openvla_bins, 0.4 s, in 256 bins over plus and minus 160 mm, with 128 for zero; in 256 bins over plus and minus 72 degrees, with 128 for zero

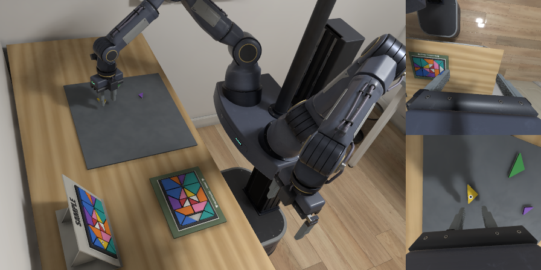R -361 -134 1387, -16 68 71, 69 -43 58, 39. L 200 190 884, -16 68 71, 42 70 -57, 110. Base. Camera 1000, 16 -68 -71

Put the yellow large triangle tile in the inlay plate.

113 116 141 127 133 132 90 128 128 128 128 128 128 255 128 128 128
